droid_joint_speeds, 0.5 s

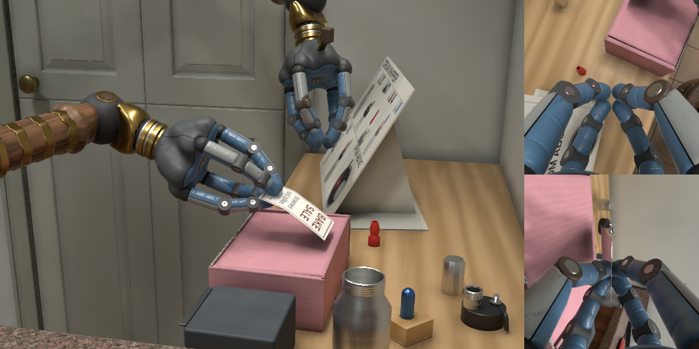R joints 49 38 -113 110 -34 -74 127, 711 -42 154, 94 -3 -34, 21 -72 66, 2, tips 0 -11 178, 11 0 178, 0 11 178, -11 0 179. L joints 54 78 -105 93 97 -45 100, 757 192 181, 22 -52 -82, -42 -81 40, 10, tips 0 15 179, 15 0 179, 0 -15 179, -15 0 179. Torso joints 454. Base. Camera 934 -1014 494, -22 93 -30, 97 23 0

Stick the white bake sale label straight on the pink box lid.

[0.02, -0.01, -0.04, -0.05, -0.02, 0.05, 0.03, 1.00, 0.000, 0.000, 0.000, 0.000, 0.000, 0.000, 0.000, 0.000, 0.000, 0.000, -0.002, 0.002, -0.14, -0.02, -0.01, -0.02, -0.10, 0.06, 0.17, 0.95, 0.000, 0.000, 0.000, 0.000, 0.000, 0.000, 0.000, 0.000, 0.000, 0.000, 0.000, 0.000, -0.001, 0.000, 0.000, 0.000]
